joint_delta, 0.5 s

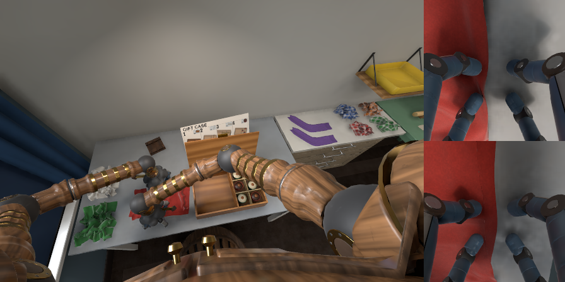R joints -10 46 -104 82 47 -75 -26, 329 241 19, 0 0 -100, -63 77 0, 54, tips 0 -37 179, 37 0 179, 0 37 179, -37 0 178. L joints 57 58 -126 99 48 -66 -79, 506 222 18, 0 0 -100, 78 63 0, 54, tips 0 36 179, 37 0 179, 0 -38 178, -37 0 179. Torso joints 577. Base. Camera 106 -10 1010, 55 -11 -83, -19 -98 0

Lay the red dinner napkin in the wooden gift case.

R502501502493506503491460t500516500i479500500m500479500r521500500 L506500494507494502504459t500480500i480500500m500522501r520500500 B500500500
